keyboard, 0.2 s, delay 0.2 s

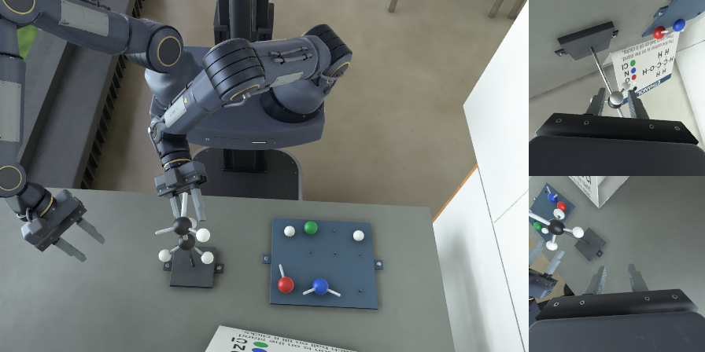R -329 879 372, 50 84 -21, -69 24 -69, 40. L -131 915 455, 29 26 -92, 87 -47 14, 40. Base. Camera 1043, 3 85 53, 100 -3 0

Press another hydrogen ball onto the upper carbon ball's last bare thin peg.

R> d23 r3 w24 k2 q1 L> d7 r9 w11 i5 q1 j2
